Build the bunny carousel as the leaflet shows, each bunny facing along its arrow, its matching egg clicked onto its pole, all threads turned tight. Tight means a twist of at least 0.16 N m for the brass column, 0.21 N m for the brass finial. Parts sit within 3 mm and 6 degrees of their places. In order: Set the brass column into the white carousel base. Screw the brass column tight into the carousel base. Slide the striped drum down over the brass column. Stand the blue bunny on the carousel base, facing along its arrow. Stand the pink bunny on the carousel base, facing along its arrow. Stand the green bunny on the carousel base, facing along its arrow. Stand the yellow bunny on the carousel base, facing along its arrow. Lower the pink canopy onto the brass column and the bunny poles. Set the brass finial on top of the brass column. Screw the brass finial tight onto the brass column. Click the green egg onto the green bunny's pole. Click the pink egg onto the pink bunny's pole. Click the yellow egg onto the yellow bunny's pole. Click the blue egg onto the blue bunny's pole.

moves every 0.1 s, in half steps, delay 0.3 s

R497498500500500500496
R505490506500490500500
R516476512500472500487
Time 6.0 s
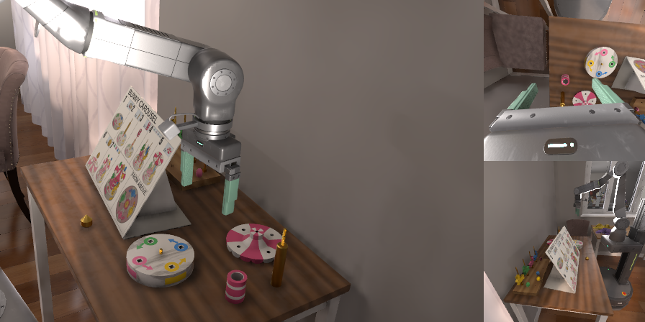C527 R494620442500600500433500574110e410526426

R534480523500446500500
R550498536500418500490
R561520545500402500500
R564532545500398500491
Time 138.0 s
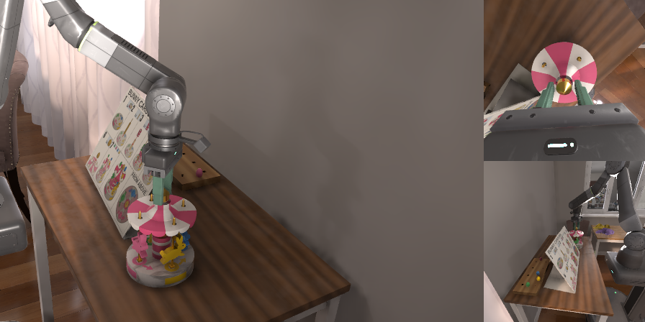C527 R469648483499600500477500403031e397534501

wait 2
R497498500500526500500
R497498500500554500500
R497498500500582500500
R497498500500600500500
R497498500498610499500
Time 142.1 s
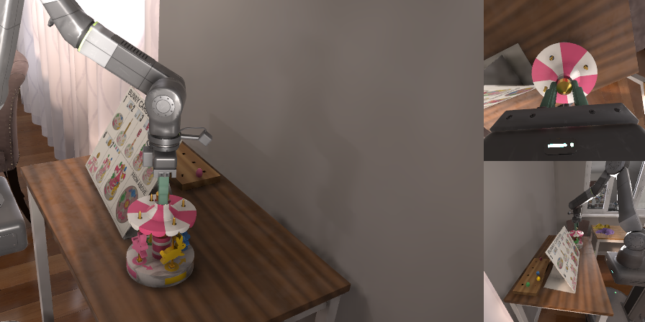C527 R469648483500600500518500402029e396534501

hold
R497500500500486500500
R497500500500462500500
R499498502500434500500
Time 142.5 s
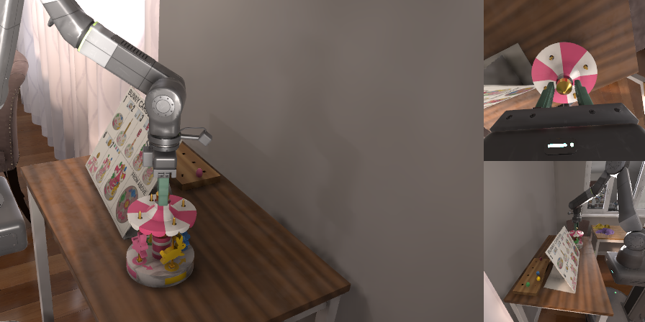C527 R469648483500600500518500402040e396534501

R499498502500408500500
R497498500500394500500
R497498500500388500500
R499498502500388500500
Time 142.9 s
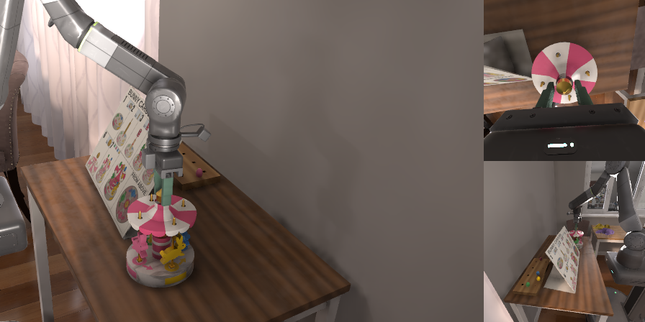C527 R469648483500600500552500414040e397534501

R499498502500388500500
R497498500500388500500
R497498500500390500500
R497500500500390500500
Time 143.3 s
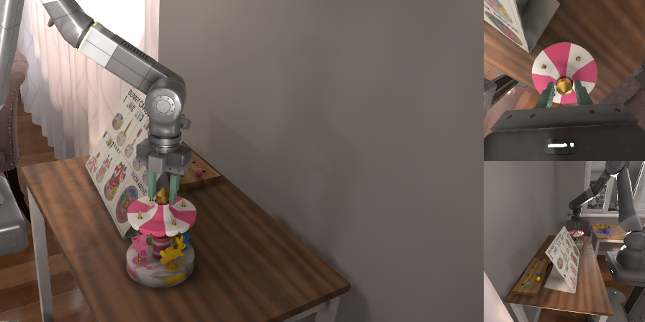C527 R469648483500600499598500480040e397534501

R499500502500388500500
R499498502500388500500
R497498500500388500500
R497498500500388500500
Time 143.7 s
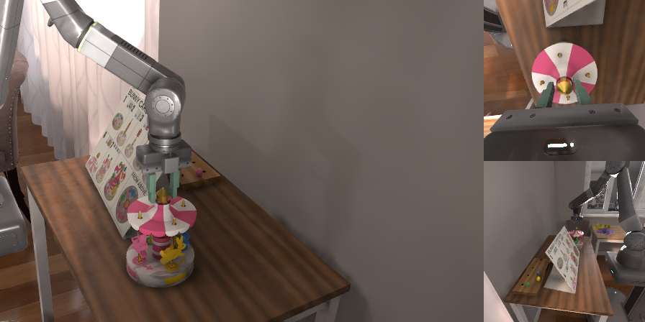C527 R469648483500600500581500559040e396534501

R497498500500390500500
R499498502500390500500
R497498500500388500500
R497498500500388500500
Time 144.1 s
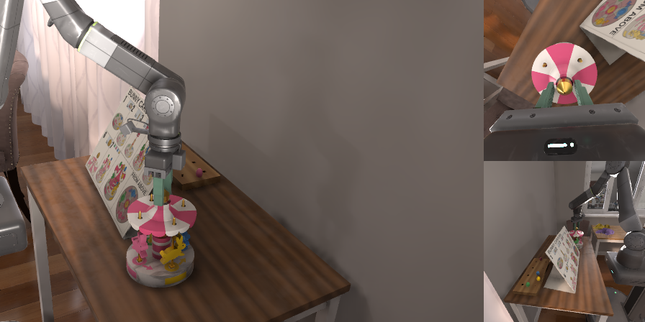C527 R469648483500600500511500599040e396534501

R497498500500388500500
R499500502500388500500
R497500500500388500500
R497498500500390500500
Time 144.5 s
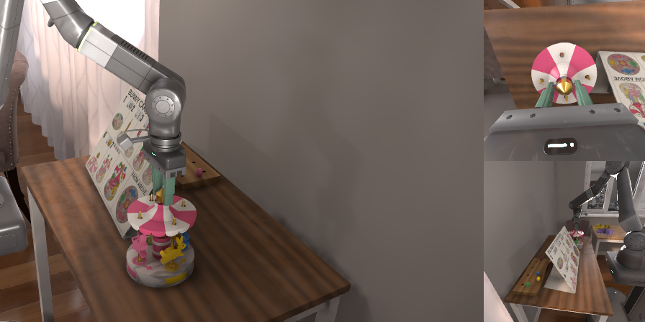C527 R469648482500600500434500575040e396534501

R497498500500390500500
R496498502500388500500
R496498502500388500500
R497498500500388500500
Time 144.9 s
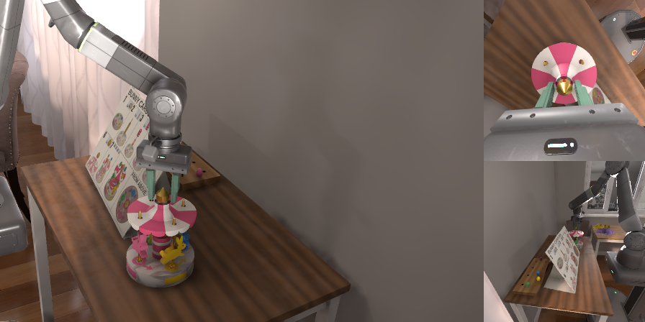C527 R469648482499600500400499502040e397534501

R499498502501388498500
R499498502501400498500
R497498500500420500500
R497498500500448500460
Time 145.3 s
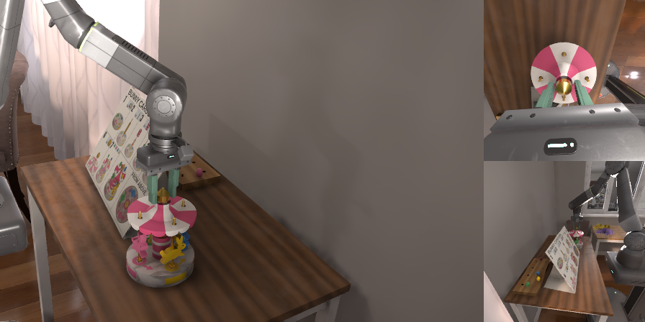C527 R469648482499600500432499427040e397534501

R497500500500476500500
hold
hold
hold
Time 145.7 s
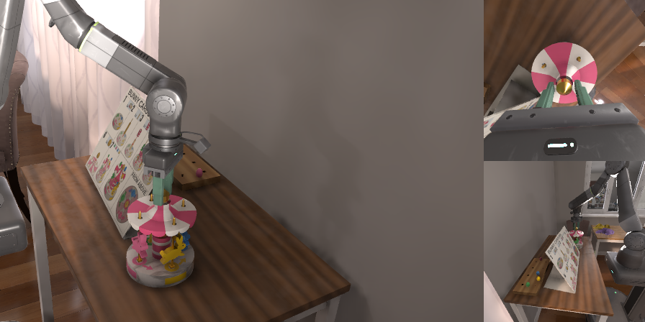C527 R469648483499600500476500403040e397534501

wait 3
R497498500498526499500
R497498500498554499500
R497498500500582500500
R497498500500602500500
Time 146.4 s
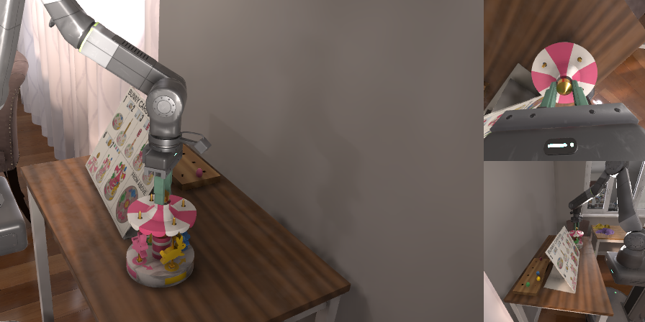C527 R469648483499600500477500403029e397534501

R497498500500610500500
R497498500500610500500
R497498500500610500500
R497498500500612500500
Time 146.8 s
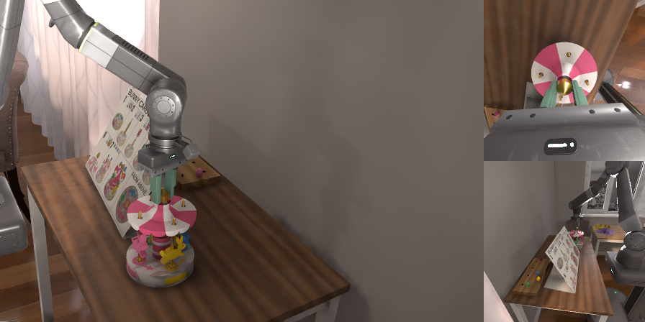C527 R469648483499600500428500430029e397534501

R498498499500612500500
R498498499500612500500
R498498499499612502500
R497498500499612502500
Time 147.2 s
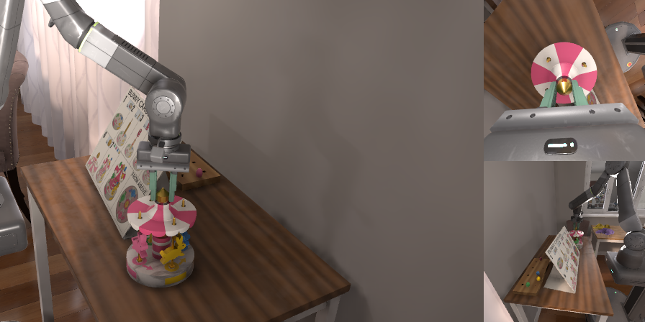C527 R469648483500600501400500505029e397534501

R497498500500612500500
R496498499500612500500
R496498499500610500500
R496498499500610500500
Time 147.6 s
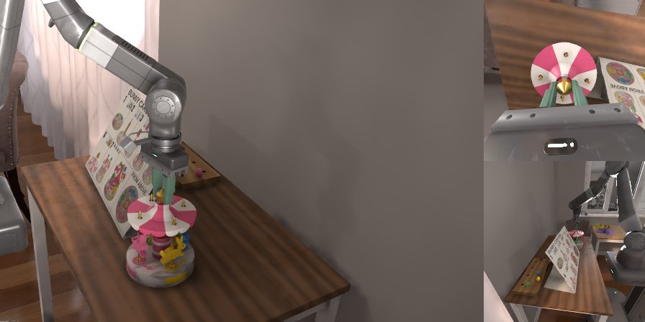C527 R469648483500600500437500578029e397534501

R496498499500612500500
R496498499500612500500
R496498499500612500500
R496498499500612500500
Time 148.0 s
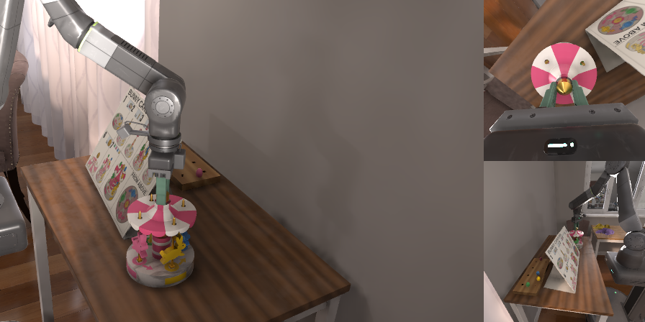C527 R469648483500600500514499599029e396534501

R496498499500612500500
R496498499500612500500
R496498499500612500500
R497498500500612500500
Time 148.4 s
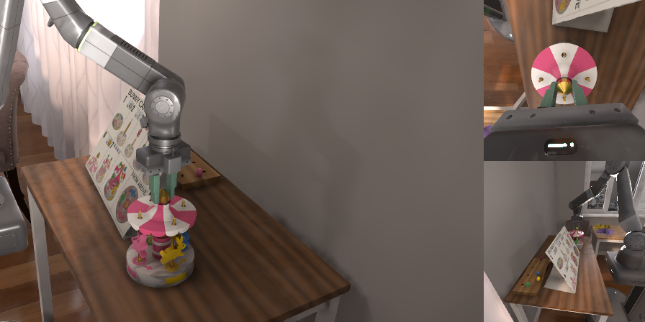C527 R469648483501600500583499556029e396534501

R497498500500610500500
R496498502500610500500
R496498502500612500500
R497498500500608500500
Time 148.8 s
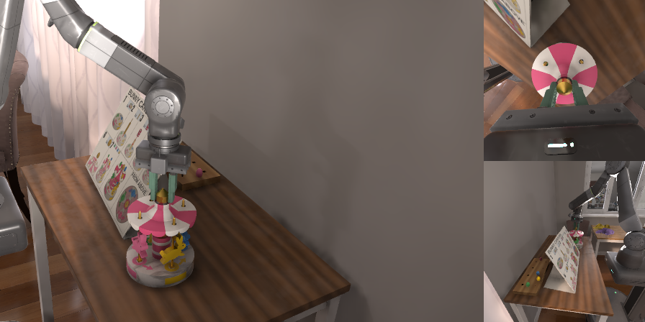C527 R469648483501600500597499476029e396534501

R497498500500592500500
R497498500500568500500
R497498500500538500500
hold
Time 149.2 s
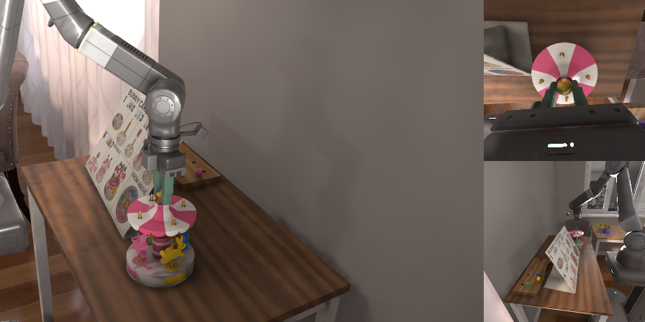C527 R469648483500600500549499413029e397534501

hold
hold
R497498500500500500511
hold
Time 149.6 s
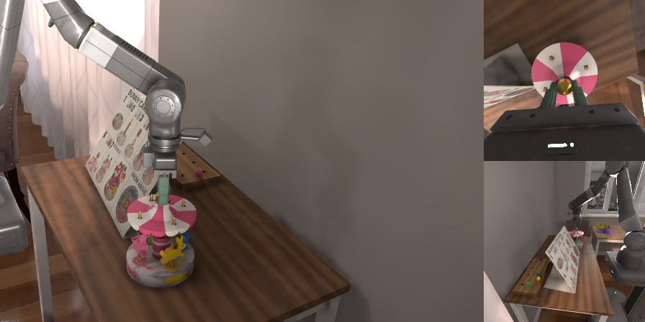C527 R469648483500600499518499402029e397534501

hold
hold
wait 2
R496498502500486500500
R497498500500460500500
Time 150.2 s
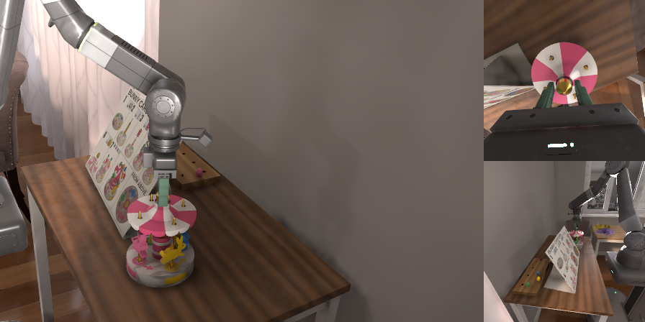C527 R469648483500600499518499402040e397534501

R499498502500430500500
R499498502500404500500
R497498500500388500500
R497498500500382500500
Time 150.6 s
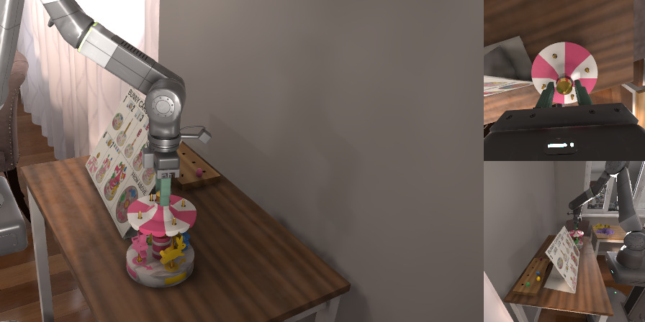C527 R469648483500600499538500407040e397534501

R497498500502382501500
R497498500500384500500
R497500500500384500500
R499500502500382500500
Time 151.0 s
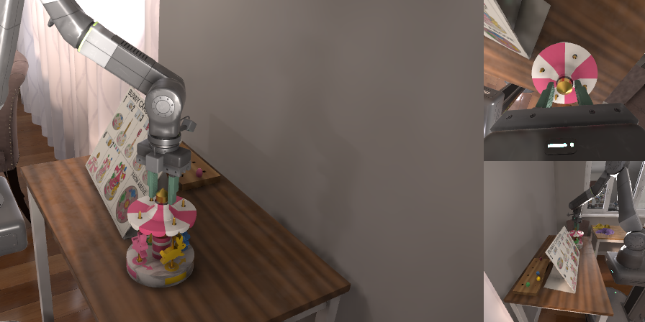C527 R469648483500600500594500465040e397534501

R499498502500394500500
R497498500500416500500
R497498500500444500460
R497498500500474500500
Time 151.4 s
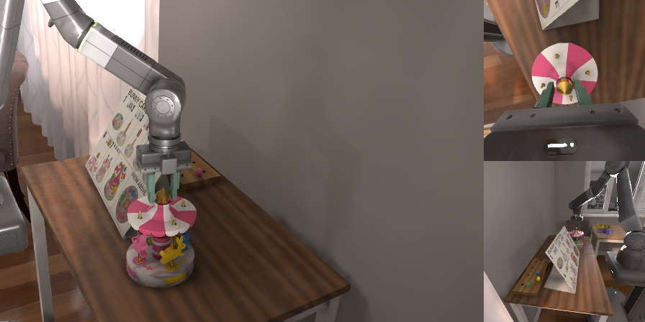C527 R469648483500600500587500549040e397534501

hold
hold
hold
R497500500
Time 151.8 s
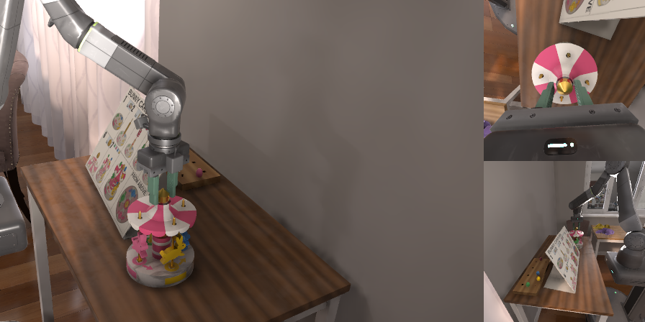C527 R469648482500600500566500575040e397534501

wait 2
R497502500500528500500
R497502500500558500500
R497504500500586500500
R497504500500606500500
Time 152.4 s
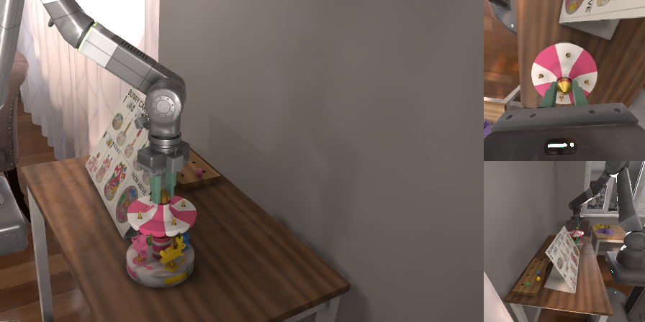C527 R469648483500600500566500575029e397534501

R497504500500618500500
R496504499500616500500
R496504499500598500500
R496504499500574500500
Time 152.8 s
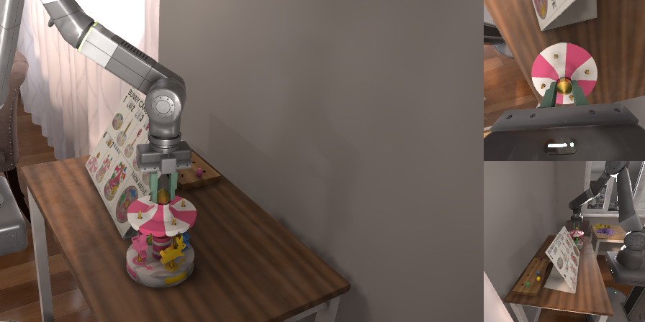C527 R469648483500600500597500526029e397534501

R496504499500542500500
hold
hold
R496504499499504502516
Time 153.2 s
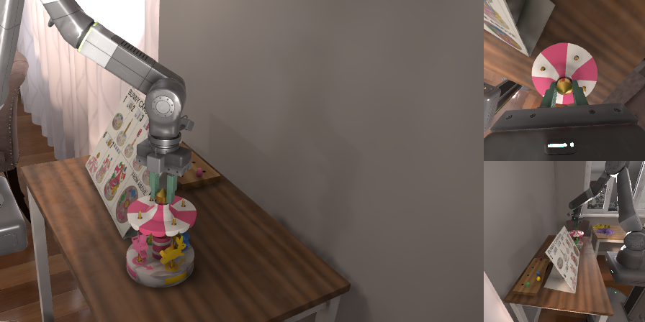C527 R469648483500600500590500457029e397534501

hold
R496504499500502500500
hold
hold
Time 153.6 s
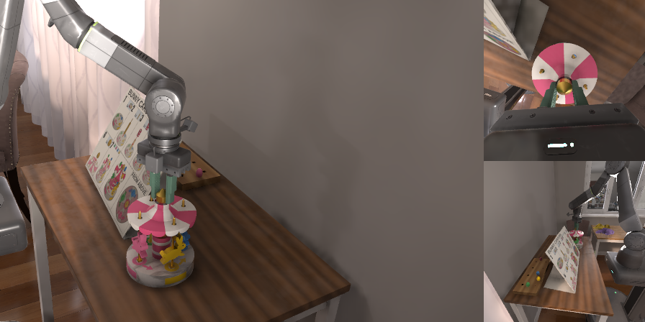C527 R469648483500600500588500452029e397534501

hold
R499498502500500500460
R499498502500500500460
R499498502500500500460
R497498500500500500460
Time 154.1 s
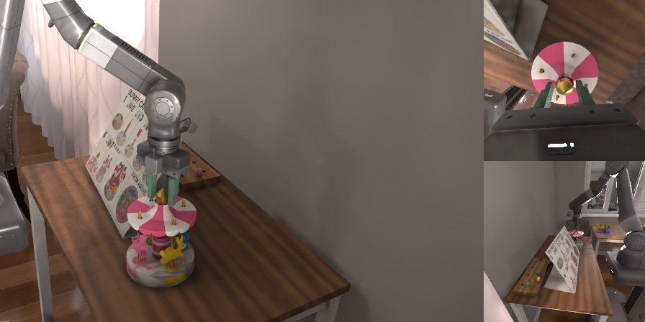C527 R469649482500600500587500451045e397534501

R497498500500500500490
R497498500500500500490
R497498500500500500490
hold
hold
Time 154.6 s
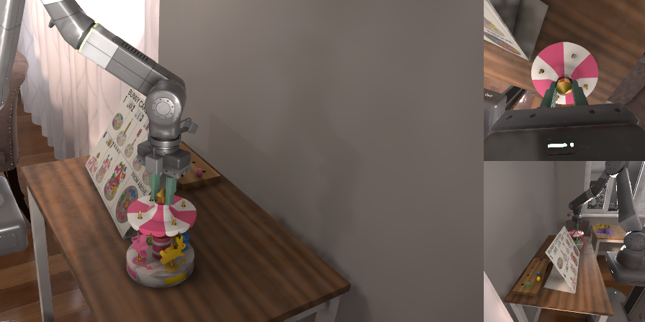C527 R469649482500600500587500451029e397534501

hold
hold
hold
R497500500500516500500
R497500500500530500500
R497502500500524500500
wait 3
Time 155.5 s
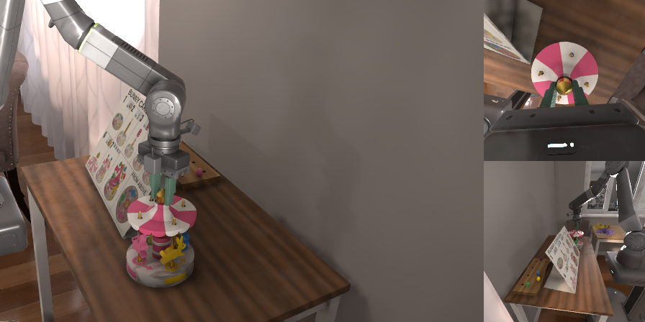C527 R469649482500600500581500441030e397534501

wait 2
R499500502500510500500
R499500502500516500500
hold
R497500500500504500500
hold
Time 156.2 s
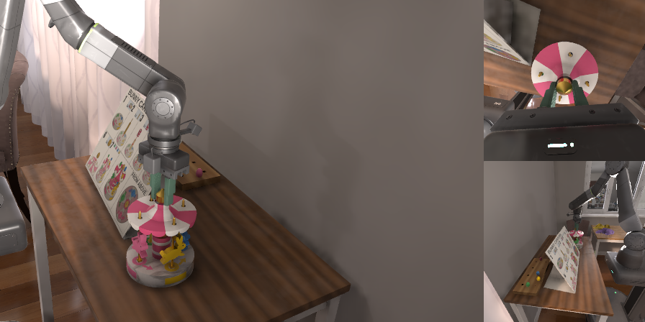C527 R469649482500600500578500438030e397534501

hold
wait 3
R497500500500510500500
R497500500500516500500
R499500502500512500500
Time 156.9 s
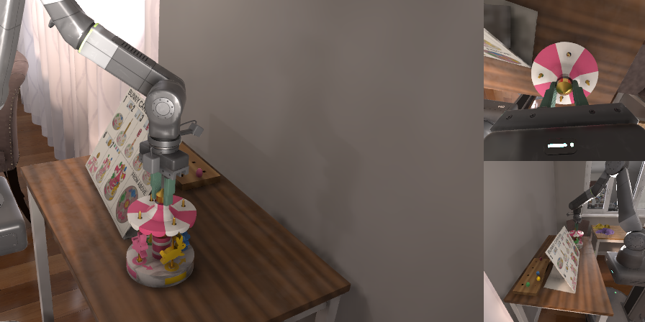C527 R469649482500600500576500434029e397534501

hold
hold
hold
hold
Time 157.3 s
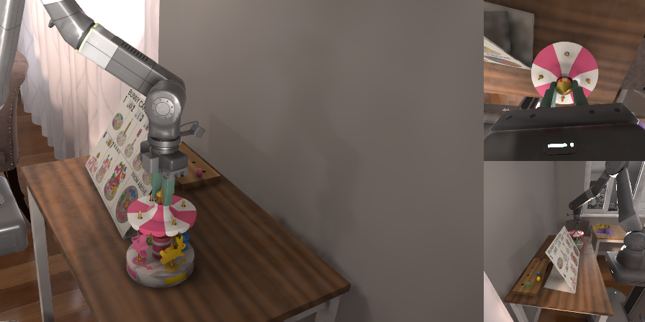C527 R469649482500600500570500429029e397534501

hold
R499500502500518500500
R499500502500532500500
R497500500498524499500
R497500500500510500500
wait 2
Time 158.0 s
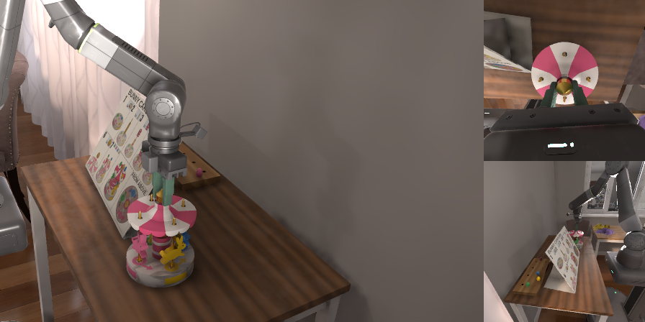C527 R469649483500600500562500421029e397534501

R497500500500508500500
R497500500500512500500
R497500500500510500500
hold
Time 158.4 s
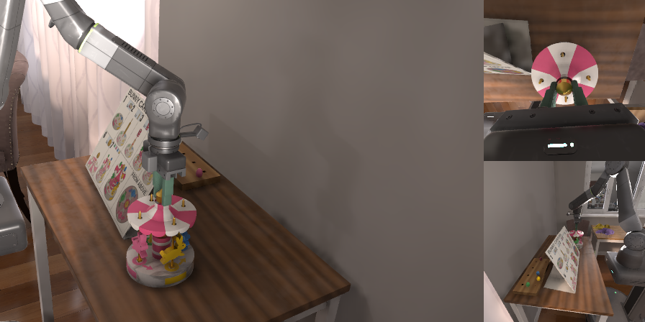C527 R469649483500600500559500419028e397534501

hold
R497500500500504500517
hold
hold
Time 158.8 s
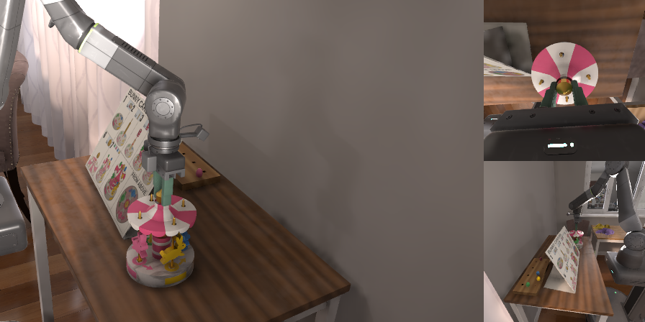C527 R469649483500600500555500417028e397534501

hold
hold
hold
hold
hold
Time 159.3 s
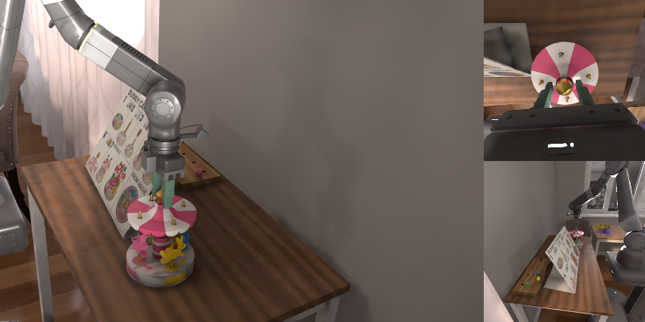C527 R469649482500600500554500416045e397534501

R497474500
R496446502
R495424509500498500500
R495416522499492502500
R491416552499484502500
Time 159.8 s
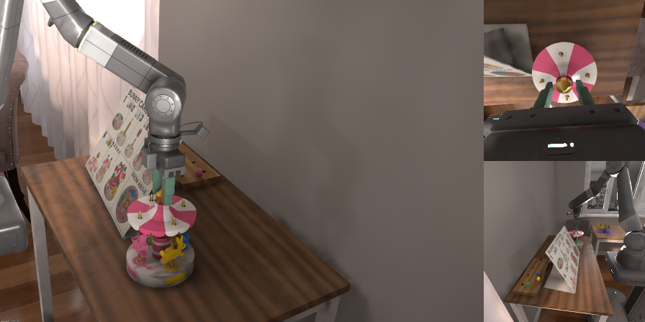C527 R469646482500600500554500416045e396534501

R487426580499476502500
R484446603499470502500
R483468613499466502500
R485484617497464503500
